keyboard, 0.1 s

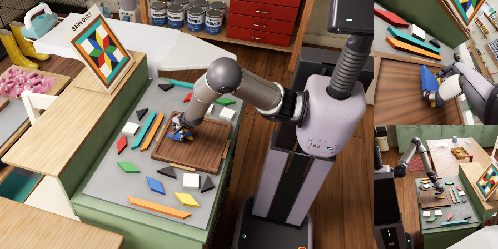R -32 927 855, 0 100 0, -46 0 89, 22, tips 13 15 104, 13 61 105, 5 37 53, -9 36 47. Base. Camera 1846, 0 71 70, 100 0 0

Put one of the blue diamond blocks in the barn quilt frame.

> f2 x15
